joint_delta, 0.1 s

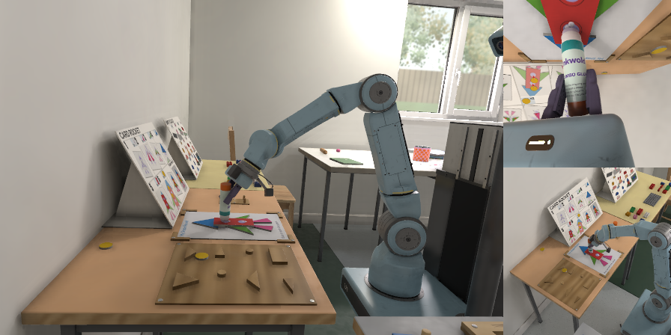R joints 12 13 6 113 21 29 -59, 573 -19 82, 54 16 -83, -36 93 -6, 28. Torso joints 253. Base. Camera 571 870 349, -7 -98 -19, -100 6 6

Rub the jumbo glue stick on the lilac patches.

R494488493489479524511472 B500500500
